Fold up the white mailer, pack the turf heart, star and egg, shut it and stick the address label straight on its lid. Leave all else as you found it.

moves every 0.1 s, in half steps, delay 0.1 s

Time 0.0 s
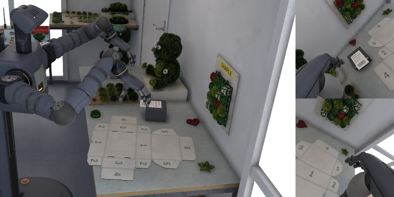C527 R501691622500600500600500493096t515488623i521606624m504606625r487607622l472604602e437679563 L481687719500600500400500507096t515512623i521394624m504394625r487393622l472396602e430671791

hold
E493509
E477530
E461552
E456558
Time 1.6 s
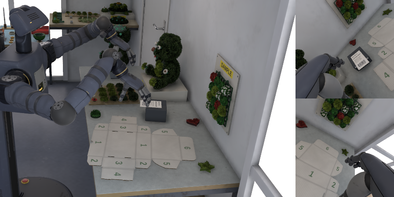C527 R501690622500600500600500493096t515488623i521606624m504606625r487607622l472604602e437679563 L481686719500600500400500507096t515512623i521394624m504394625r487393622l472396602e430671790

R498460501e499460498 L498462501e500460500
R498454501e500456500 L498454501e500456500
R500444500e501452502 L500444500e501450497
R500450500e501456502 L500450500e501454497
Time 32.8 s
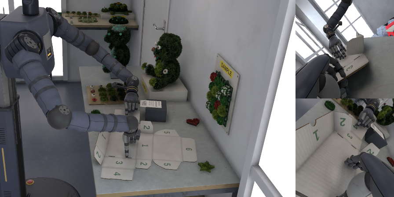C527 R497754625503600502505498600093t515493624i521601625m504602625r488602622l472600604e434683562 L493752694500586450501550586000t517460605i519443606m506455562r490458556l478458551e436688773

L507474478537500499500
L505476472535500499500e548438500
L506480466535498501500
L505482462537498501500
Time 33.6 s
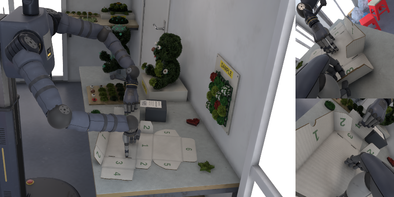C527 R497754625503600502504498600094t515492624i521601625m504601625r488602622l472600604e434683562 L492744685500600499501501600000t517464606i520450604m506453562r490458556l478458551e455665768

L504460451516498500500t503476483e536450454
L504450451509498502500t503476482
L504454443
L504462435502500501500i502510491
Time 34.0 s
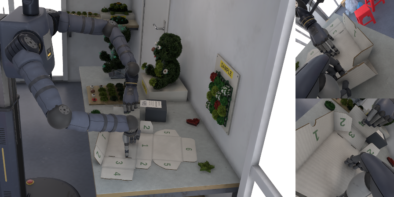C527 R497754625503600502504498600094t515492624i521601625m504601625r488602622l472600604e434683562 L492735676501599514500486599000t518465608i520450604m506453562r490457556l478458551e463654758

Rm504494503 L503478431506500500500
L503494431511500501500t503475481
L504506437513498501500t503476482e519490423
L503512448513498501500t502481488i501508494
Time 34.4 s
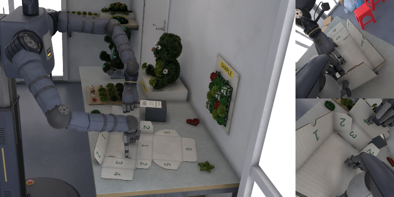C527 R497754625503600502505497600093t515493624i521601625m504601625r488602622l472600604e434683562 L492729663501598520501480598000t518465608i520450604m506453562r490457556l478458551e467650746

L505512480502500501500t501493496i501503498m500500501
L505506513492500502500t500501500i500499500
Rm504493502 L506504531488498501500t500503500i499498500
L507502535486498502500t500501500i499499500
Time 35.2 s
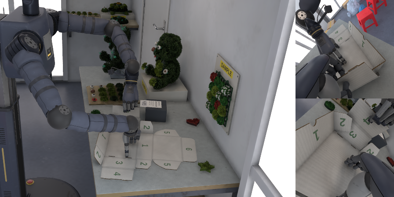C527 R497754625503600503505497600094t515493624i521601625m504602625r488602622l472600604e434683562 L492729668500600510500490600003t518468608i520447605m506453563r490457556l478459551e464653755

R491516496491498506500 L507476533480500501500t499506500i498489502m500501506r500501503l500501504
R494496500491500506500 L503450503484500502500t500502499m500500505r500503504
R499478502493502504500 L502440475486500502500t500504500i499493501m500500502r500502504l500500502
R503466503496504501500t501499500 L497446457484500500500t500501499m500501504
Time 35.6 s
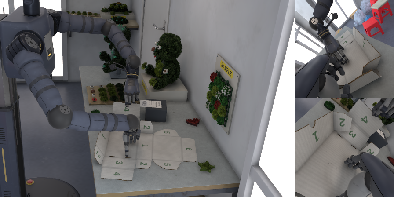C527 R497753625501600501505499600089t514495625i521601625m506598627r488602622l472600604e434682561 L493724675500600494500506600016t517475607i517434607m506455570r490459561l478461556e458655767

R501474504t501497499m498504498 L494460454485500500500i500498500l501500502e507494488
R501490502m497506498 L494476460490500501500m500501503r500500502e509496485
L498488476494500500500l500500502e506498490
Lr500499501
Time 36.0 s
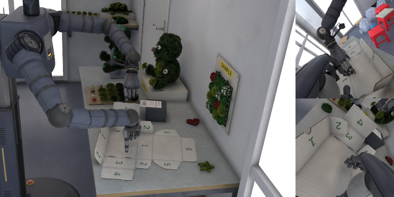C527 R497748625501600499507501600090t515494624i521601625m505598626r488602622l472600604e435680560 L492714665500599484500516599018t517476606i517430608m506456574r490460565l479461558e459654765

Rt500499500 Ll500500501
Rm500501500
hold
hold
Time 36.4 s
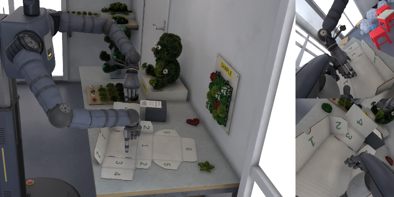C527 R497748625501600499507501600093t515492624i521601625m504601625r488602622l472600604e435680560 L492714664501599483500517599018t517476606i517430608m506456574r490460566l478461559e460654765

L498502501
R500504500 L496500501
hold
hold
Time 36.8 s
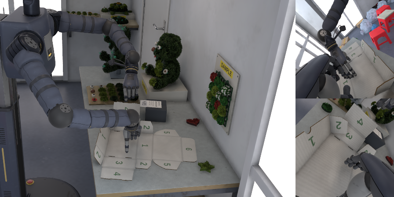C527 R497749625500600499507501600093t515492624i521601625m504601625r488602622l472600604e435680560 L492714664501599483500517599018t517476606i517430608m506456574r490460566l478461559e459654765

hold
Lt500500501i500499502
Lt500505508i498493510
Lt500517516i497480516
Lt500528516i498473514
Lt499528509i500474506
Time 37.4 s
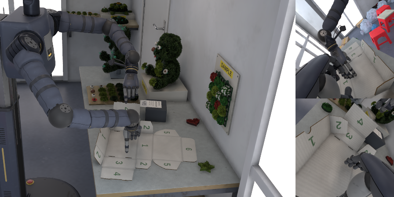C527 R497749625500600499507501600093t515492624i521601625m504601625r488602622l472600604e435680560 L492714664501599483500517599028t517482615i515421619m506456574r490460566l478461559e459654765

Lt499519502
Lt498508499i501493499
Lt499504499
hold
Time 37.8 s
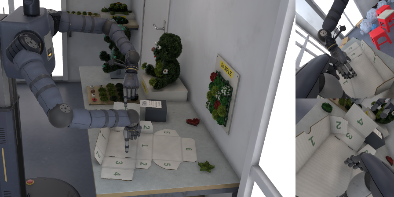C527 R497749625501600499507501600093t515492624i521601625m504601625r488602622l472600604e435680560 L492714664501599483500517599070t516510624i515395624m506456574r490460566l478461559e459654765

Rm500499500
Rt500499500i498501500m500488500r500493500l500499500
Rt500497499i496503499m500462487r500469496l501483505
Rt500496499i495504499m501448464r501447475l505453497
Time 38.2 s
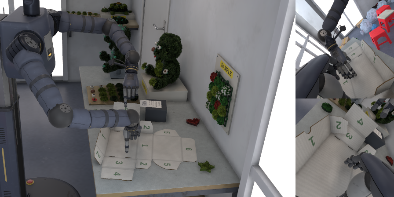C527 R497749625501600499507501600093t515492624i520602625m504598625r488600622l472600605e435680560 L492714664501599483500517599071t515512623i515396624m506456574r490460566l478461559e459654765

Rm502460456r502449451l507442471
Ri498502499m502481466r502470451l504460452
Rm501495485r501492470l501487459
Rm500498493r501499490l499502482
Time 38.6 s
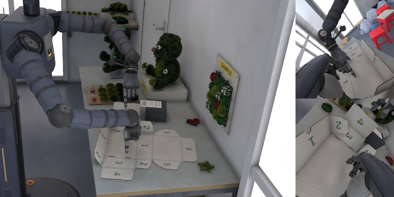C527 R497749625501600499507501600072t515488623i516605624m506546582r489541577l479538581e435680560 L492714664501599483500517599071t515512623i515396624m506456574r490460566l478461559e459654765

Rm500499495l501500496
Rr500500499l501500498
hold
hold
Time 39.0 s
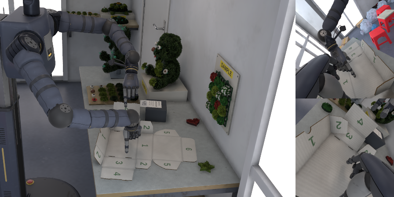C527 R497749625501600499507501600071t515488623i515606624m506544574r490540567l479539562e435680560 L492714664501599483500517599071t515512623i515396624m506456574r490460566l478461559e459654765

Rl500500498
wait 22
R507486488502502499500t501503501i500490502 L497504490502484501500t500499501i500499500
R515476471504504501500t501511501i500483499 L495508481507470502500t500499500i500501500
R533488442506510500500t500511501i500484497 L493506475507466504500t500495502i500505502m500500499
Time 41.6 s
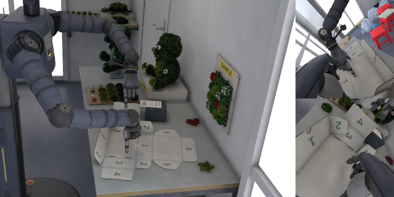C527 R498748624501600500508500600070t515488623i515603624m506543574r490540567l479539560e435680560 L492715664501599484495516599071t515512623i515396624m506456574r490460566l478461559e460653765

R547506418510514497500t500512500i500488490e497496495 L493506475507466504500t500498501i500501501m500501500
R553516408512514497500t500509496i501489484e502500501 L494508477509466502500m500500501
R553514410510514497500t500511489i500495492 L494508477509466502500t500499500i500499500m500500501
R546512424508512498500t500512483i500497492 L494506477507464504500
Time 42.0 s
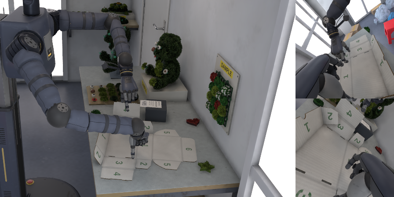C527 R507748608502600506516493598044t515503624i516582615m506543574r490540567l479539560e434679559 L490716658502600491470509595067t516509624i515398625m506457574r490460566l478461559e464644759

R534508442508510498500t501511490i500498498r500500499 L494508477507464502500t500498500i500501500e509514473
R518504466504506499500t500510503i502488494m500500498r500501498l500501498 L496510478507464502500
Rt500499500i500499499m500500501r500501500l501500500 L496514476507464502500t500498500
Rt499502496i500497499m500500501r501500500 L496526478507464502500t499500500
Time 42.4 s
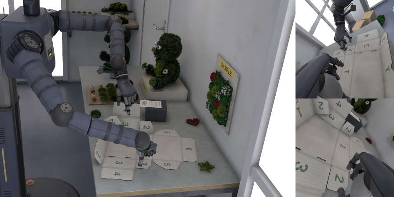C527 R515750596503599512523488596027t516517612i516576608m506543574r490540566l478539559e437680562 L489718654501600497446503584064t516507624i515400625m506456575r490460566l478461559e466647752

R500500500t500497492i499506501r500500501l500500501 L499542480505466503500
L504564483505468503500
Rt500498498 L504582484502472501500
L501588489500482500500e490560470
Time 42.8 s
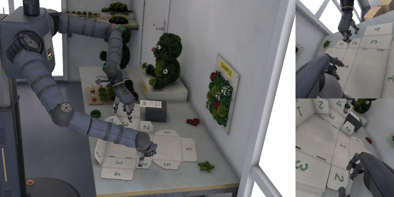C527 R515750596503599512524488596028t516517607i516577607m506543574r490540566l479539559e437680562 L489728649499600501426498567064t515507624i515400625m506456575r490460566l478461559e467657743

L501588496500490500500e488552476
L500580500e487548481
L499570502e486542487
L497554503
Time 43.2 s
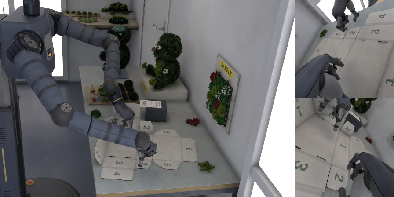C527 R515750596503599511524488596029t516516607i516578607m506543574r490540566l478539560e437680562 L489747648498600501420497560064t515507624i515400625m506456575r490460566l478461559e464669737

L496538501
L497530503
L496536507
L498538507
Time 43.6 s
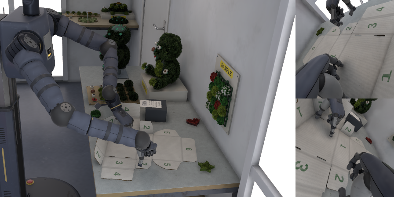C527 R514749596504599511523488596029t516516607i516578607m506543574r490540566l478539560e437680562 L489754648500600500420500560064t515507624i514399625m506456575r490460566l478461559e462675737

Li502501501
Lt501499501
Lt502498501i503500501
hold
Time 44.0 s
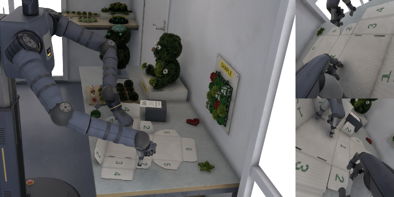C527 R514749596504599511523488596029t516516607i516578607m506543574r490540566l478539560e437680562 L489754647500600499420500560064t514508624i513400625m506456575r490460566l478461559e462675737

Lt501495501i502502501m500500499
R508504498 Lt501489502i502507502m500500497r500500498l501500498
R510504497 Lt501483503i502513503r500500497
R510504497 Lt501482503i502514503m500500497l501500497
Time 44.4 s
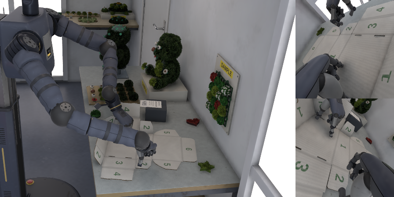C527 R515749596504599511524488596029t516516607i516578607m506543574r490540566l478539560e437680562 L489754647500600500420500560064t514507624i513400625m506456573r490459565l479461558e462675736

Lt501483503m500500497r500500497
Lm500500497r500500497l500500498
Lt501483503i502514503m500500497l500500498
R506506498 Lt501482503i502515503m500500497r500500497l500499498
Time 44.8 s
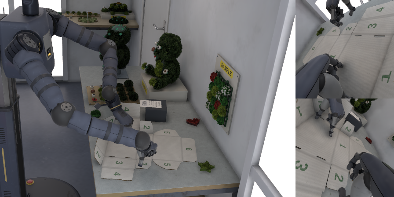C527 R515749595504599511524488596029t516516607i516578607m506543574r490540566l478539560e438680563 L489754647500600500420500560063t514507624i513401625m506456569r490460561l479461555e462675736

R506524498499500502500
R504540499497500503500 Lt502481502i503516503m500500497r500499497l500499498
R504542501 Lt502480502i503517503m500500497l500499498
R504534501 Lm500500497l500499498
